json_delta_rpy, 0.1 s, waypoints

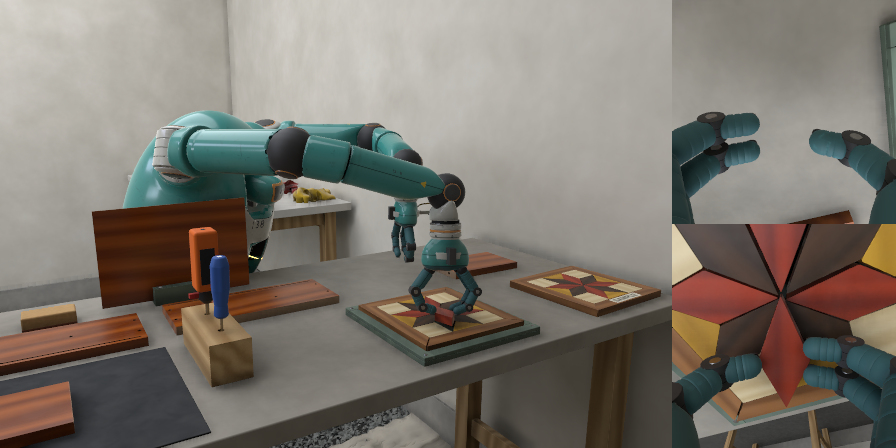R 645 -285 38, 3 -14 -99, 92 39 -3, 29, tips 0 -25 130, 12 21 131, -12 22 131. L 520 -5 62, -1 -1 -100, 39 -92 1, 35, tips 0 27 130, 12 -25 131, -12 -25 131. Base. Camera 733 -1298 432, -28 94 -21, 96 28 -1

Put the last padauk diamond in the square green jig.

{"right": {"position": {"x": 1.4, "y": -2.9, "z": -8.8}, "rotation": {"roll": 2.2, "pitch": 1.0, "yaw": -0.3}, "grip": 0.12, "thumb": {"thumb_x": 0.0, "thumb_y": 12.5, "thumb_z": -6.2}, "index": {"index_x": 0.0, "index_y": -10.4, "index_z": -4.6}, "middle": {"middle_x": 0.0, "middle_y": -10.4, "middle_z": -4.6}}, "left": {"position": {"x": 0.1, "y": -0.5, "z": 0.4}, "thumb": {"thumb_x": 0.0, "thumb_y": 0.6, "thumb_z": -0.1}, "index": {"index_x": 0.0, "index_y": -0.5, "index_z": -0.1}, "middle": {"middle_x": 0.0, "middle_y": -1.0, "middle_z": -0.1}}, "base": {"forward": 0.1, "left": -0.2, "turn_left": 0.0}}
